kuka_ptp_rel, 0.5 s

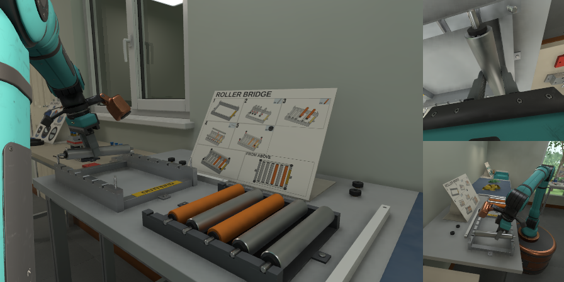R joints -43 11 90 -15 71 66, 641 462 77, 27 -9 -96, 33 94 0, 31. Camera 14 -207 248, 91 39 -16, 39 -92 -1

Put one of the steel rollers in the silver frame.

PTP_REL {A1 0.11, A2 0.08, A3 0.97, A4 -0.08, A5 -1.03, A6 0.18}
GRIP(0.4)
